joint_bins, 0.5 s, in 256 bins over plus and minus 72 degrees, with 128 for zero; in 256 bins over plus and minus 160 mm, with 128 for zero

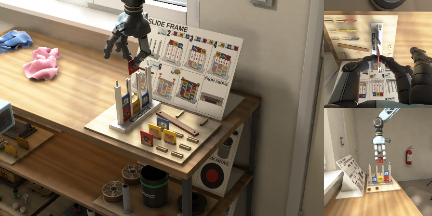R joints 53 27 29 109 -11 49 -101, 592 -283 250, 2 8 -100, 15 99 8, 0, tips 0 -12 175, 30 95 176, 0 9 178, -30 96 176. Torso joints 514. Camera -780 -1179 1075, 73 42 -53, 48 -88 -3

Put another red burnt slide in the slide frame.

126 130 128 128 126 126 127 0 128 128 128 128 128 128 128 128 128 128 128 128 128
